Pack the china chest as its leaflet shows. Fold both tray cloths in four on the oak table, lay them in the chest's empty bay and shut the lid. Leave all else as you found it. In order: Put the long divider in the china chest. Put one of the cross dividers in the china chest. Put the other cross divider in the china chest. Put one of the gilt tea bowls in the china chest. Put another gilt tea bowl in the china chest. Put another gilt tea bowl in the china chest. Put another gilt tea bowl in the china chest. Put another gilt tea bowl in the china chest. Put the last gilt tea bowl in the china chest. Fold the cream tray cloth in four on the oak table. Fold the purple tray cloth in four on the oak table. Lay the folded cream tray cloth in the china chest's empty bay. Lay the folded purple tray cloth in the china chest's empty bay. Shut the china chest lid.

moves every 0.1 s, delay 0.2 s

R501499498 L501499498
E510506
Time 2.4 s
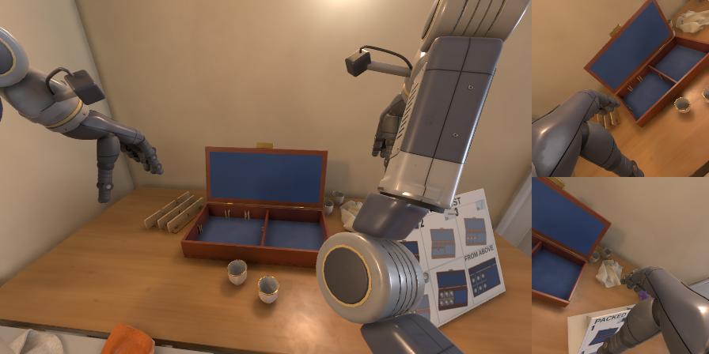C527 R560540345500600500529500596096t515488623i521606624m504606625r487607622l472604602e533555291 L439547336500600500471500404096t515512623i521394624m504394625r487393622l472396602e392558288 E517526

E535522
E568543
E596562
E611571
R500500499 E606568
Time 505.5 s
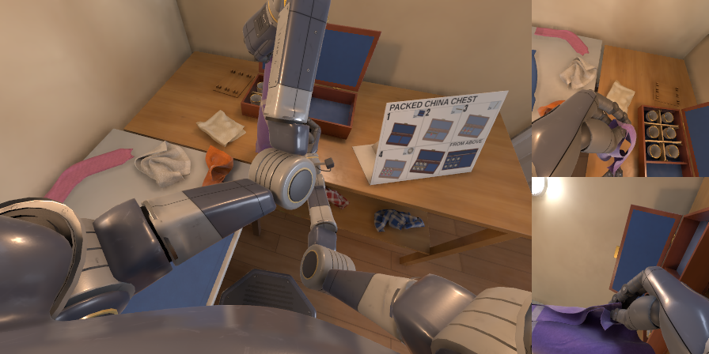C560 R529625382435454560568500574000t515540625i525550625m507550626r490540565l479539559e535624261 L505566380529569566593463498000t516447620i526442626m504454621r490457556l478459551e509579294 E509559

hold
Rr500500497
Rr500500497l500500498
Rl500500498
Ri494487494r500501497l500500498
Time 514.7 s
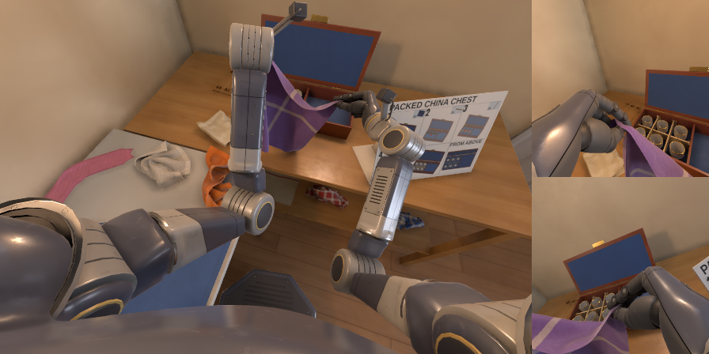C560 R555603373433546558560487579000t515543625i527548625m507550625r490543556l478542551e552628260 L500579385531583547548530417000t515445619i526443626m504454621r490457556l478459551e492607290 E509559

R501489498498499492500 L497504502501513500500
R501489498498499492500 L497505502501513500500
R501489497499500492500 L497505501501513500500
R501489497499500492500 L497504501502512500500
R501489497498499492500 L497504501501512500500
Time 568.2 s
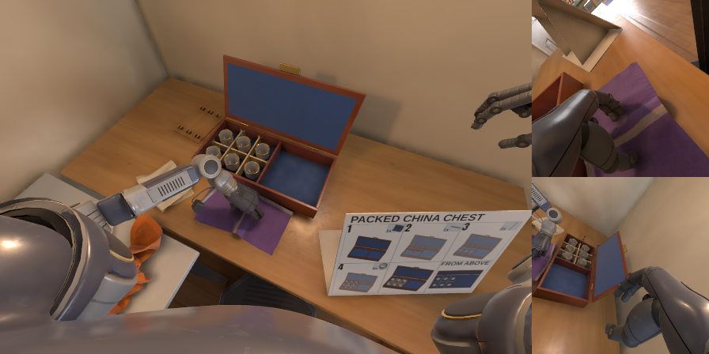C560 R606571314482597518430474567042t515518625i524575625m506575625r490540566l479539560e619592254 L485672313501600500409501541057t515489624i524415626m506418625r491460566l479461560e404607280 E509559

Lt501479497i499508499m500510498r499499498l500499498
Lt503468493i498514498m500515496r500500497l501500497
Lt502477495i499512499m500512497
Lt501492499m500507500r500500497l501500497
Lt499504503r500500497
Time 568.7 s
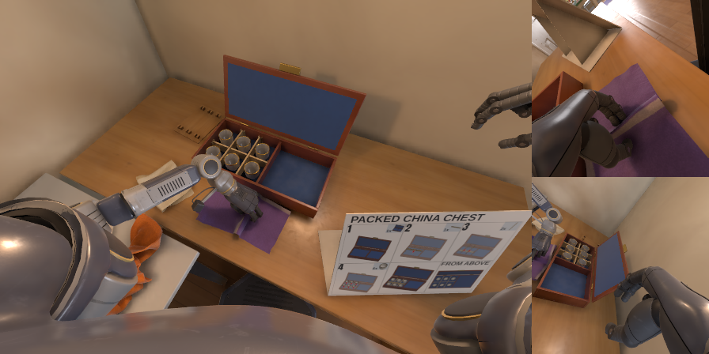C560 R606571314482597518430474567042t515518625i524575625m506575625r490540566l479539560e619592254 L485672313500600500409500541022t516466621i523428624m506431622r490460563l479461558e404607280 E509559

Lt499507503m500501502l500500498
Lt499506502i500500501r500500497l500500498
Li501501501m500501501
Lt499503501i501500501r499499499l500499499
Lt500503501l500499500
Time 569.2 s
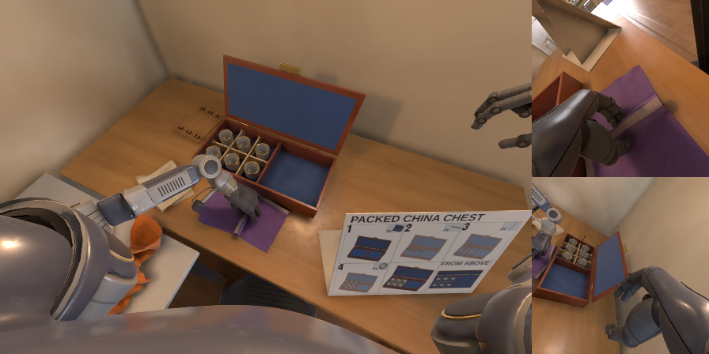C560 R606571314482597518430474567042t515518625i524575625m506575625r490540566l479539560e619592254 L485672313500600500409501541020t516468623i523432624m506435624r491460560l479461554e404607280 E509559

Lr500499502l500499501
L499501499r500500503l500500502
Ll500501502
Lt500502500m500499500r500500502l500500502
Lt500506501i500496501m500495501r500500502
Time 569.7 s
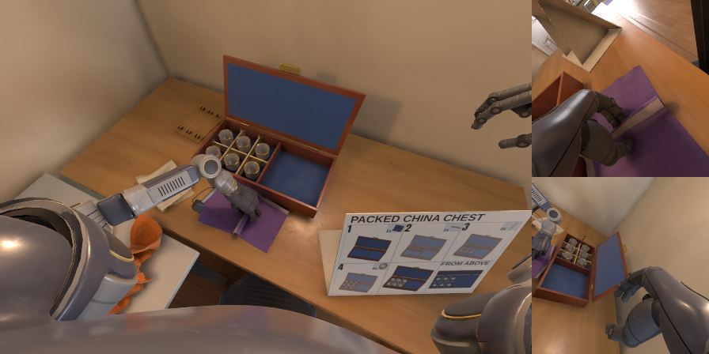C560 R606571314482597518430474567042t515518625i524575625m506575625r490540566l479539560e619592254 L485672313501600500409501541022t515470624i524432625m506436624r490459561l478460555e404607280 E509559

Lt500510501i500493501m500490501r500500502l500500502
Lt500512501i500491501m500489501r500500502
Lt500511500i500491500m500491500r500500502l500500502
Lt500509500i500492500m500494500r500500502
Lt500506500i500494500m500496500l501500501
Lt500504500m500497500
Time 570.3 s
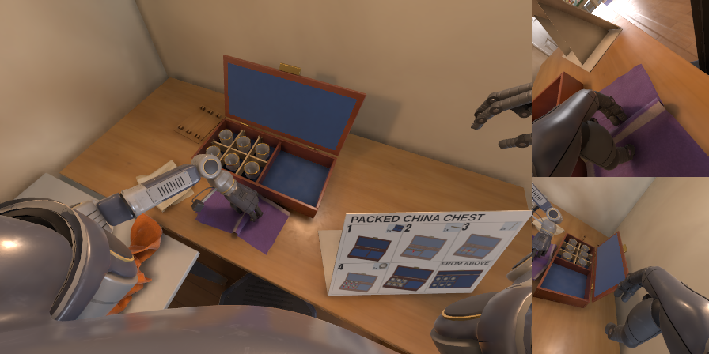C560 R606571314482597518430474567042t515518625i524575625m506575625r490540566l479539560e619592254 L485672313501600500409501541041t515481624i523426626m506425625r490459564l478460558e404607280 E509559

Lt500497500i501500500m500501500l501501501
Lt501482497i500508499m500508498r500500499l500501499
Lt503467492i499516497m500515496r500500497l500500497
L499500499t504458484i498522495m499520493
Lt503468486i498519495m499517495r500500497l501499497
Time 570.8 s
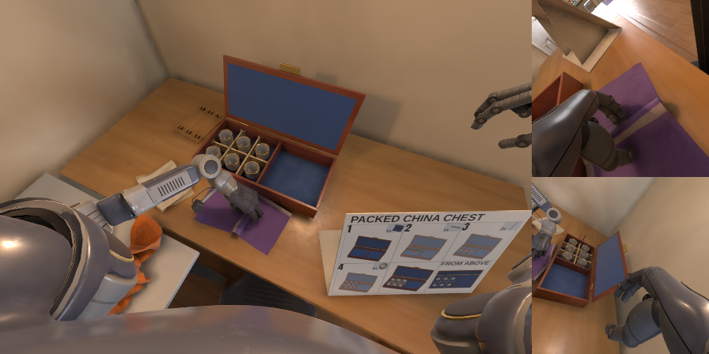C560 R606571314482597518430474567042t515518625i524575625m506575625r490540566l479539560e619592254 L485672313500600500409501541037t515477623i524425625m506426624r490459565l479461559e404607280 E509559

Lt501486495i499511498m500510498r500500497l501499498
Lt500498502i500506500m500504501l501499498
Lt499503503i500504500m500502501r500500497l500500498
Lt499505504l500500498
Lt498506504i500503500m500502501r500499497l500500498
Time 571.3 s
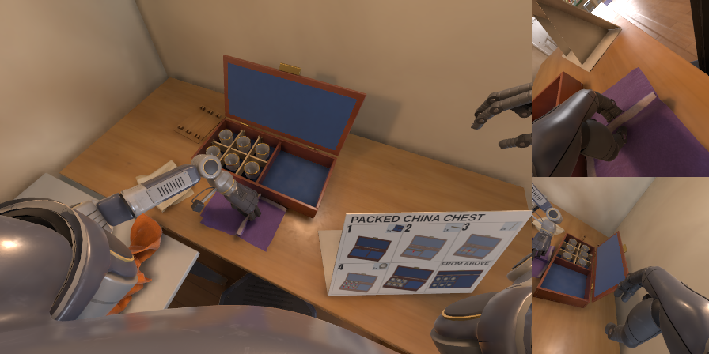C560 R606571314482597518430474567042t515518625i524575625m506575625r490540566l479539560e619592254 L485672313500600500409501541000t518452617i523438624m506438623r490459561l479459555e404607279 E509559

Lt499506503i500501500m500500501l500499498
Lt499505502i501499501
Lt499504502m500499501r499499499
Lt499504501r499499501l500500501
Lt500503501i500499501r500500502l500501502
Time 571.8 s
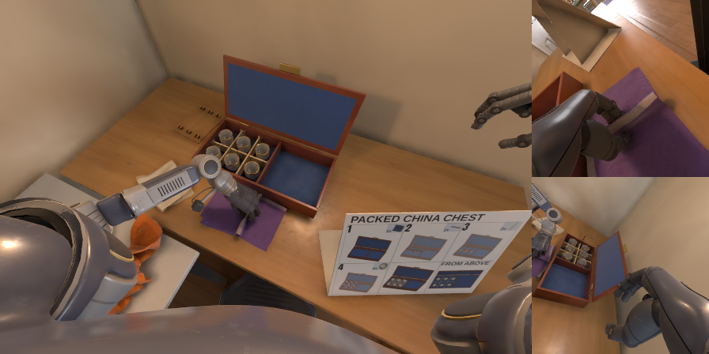C560 R606571314482597518430474567042t515518625i524575625m506575625r490540566l479539560e619592254 L485672313500600500409500541006t516460622i523440624m506440624r490459557l478459552e404607279 E509559

Lr500501503l501501503
Lt500502501r500501503l501501503
Lt500498500i500501500m500501500r500501503l501501503
Lt501490497i499505499m500505499l500500501
Lt502481493i499509497m500509497r500499499l500500499
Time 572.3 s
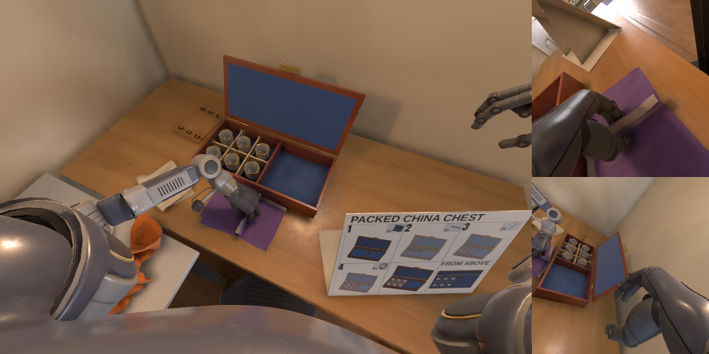C560 R606571314482597518430474567042t515518625i524575625m506575625r490540566l479539560e619592254 L485672313500600500409501541010t515464624i523439625m506439624r490459561l479460555e404607279 E509559

Lt502479491i499510496m500510495r500500497l500500498
L500499499i499509496m500509496l501499498
Lr500499497l501499498
Lr500499497l500499498
Li498510497l500500498
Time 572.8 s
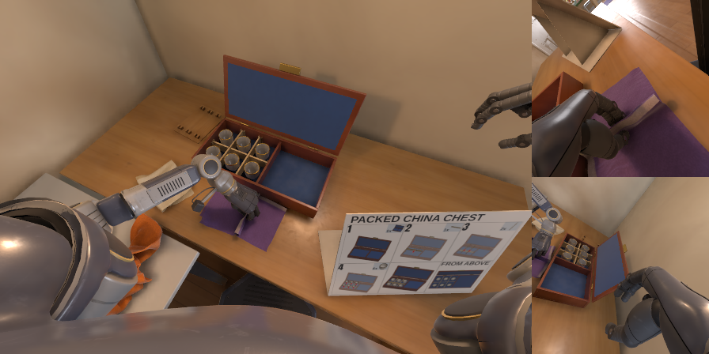C560 R606571314482597518430474567042t515518625i524575625m506575625r490540566l479539560e619592254 L485672313500600500409501541000t516457622i523442624m506443624r490459559l479460554e404607279 E509559

Lt502483492r500499498l500499498
Lm499509496
Lt502482492l500499499
Li499510496m499509496r499499499
L499498499
L499496499t502481492
L499493499
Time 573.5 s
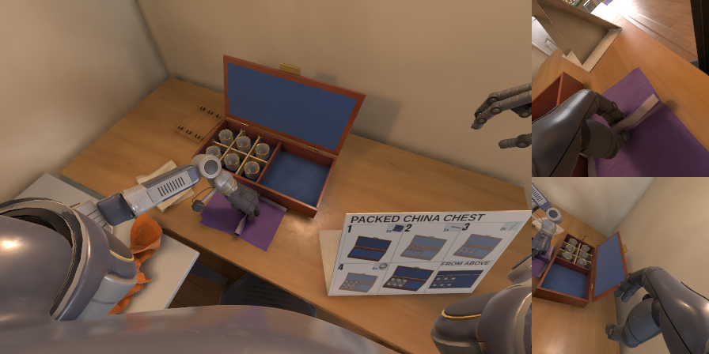C560 R606571314482597518430474567042t515518625i524575625m506575625r490540566l479539560e619592254 L485672313500600500409500541000t516458622i523443625m506443624r490457556l478458551e404607280 E509559

L499490498i498511496m499510496
L499488497
L499486496
L499484495t502480491e495493502
L500483495e494493503
